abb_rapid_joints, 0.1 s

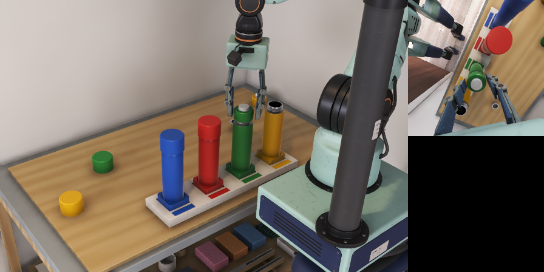R joints 76 50 89 127 -57 66 -88, 386 -56 224, 0 0 -100, 75 66 0, 57. Torso joints 422. Base. Camera -491 762 864, 67 -53 -52, -61 -79 1
MoveAbsJ [76.4,49.7,88.7,127.5,-56.6,66.0,-87.9], vmax, fine, tool0;
g_MoveTo 56.8;
Set_torso [422.0];
Set_base [0.0,0.0,0.0];

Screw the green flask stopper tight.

MoveAbsJ [76.3,49.5,88.6,127.5,-56.5,65.9,-87.3], vmax, fine, tool0;
g_MoveTo 43.8;
Set_base [0.0,0.1,0.0];
